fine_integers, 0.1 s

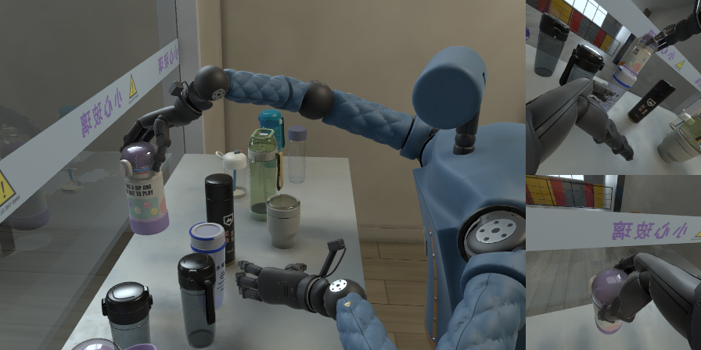R 786 -44 298, 27 42 -87, 85 -53 1, 71, tips 17 5 124, 28 92 125, 6 92 124, -16 86 121. L 502 80 121, 16 -93 -34, -99 -17 0, 96, tips 17 13 122, 29 -106 123, 6 -107 125, -18 -107 121. Camera 427 1038 727, 9 -92 -39, -100 -9 -1
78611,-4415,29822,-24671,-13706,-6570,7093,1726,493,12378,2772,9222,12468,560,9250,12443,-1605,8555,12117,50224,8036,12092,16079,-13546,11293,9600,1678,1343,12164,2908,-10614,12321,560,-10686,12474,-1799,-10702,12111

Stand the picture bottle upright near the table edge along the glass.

81176,-4568,25277,-24664,-13705,-6670,5594,2248,4893,11466,2572,6425,12276,560,7664,12246,-1612,8536,12116,50188,8014,12138,16075,-13560,11294,9600,1662,1353,12214,2949,-10644,12393,560,-10706,12471,-1778,-10662,12090
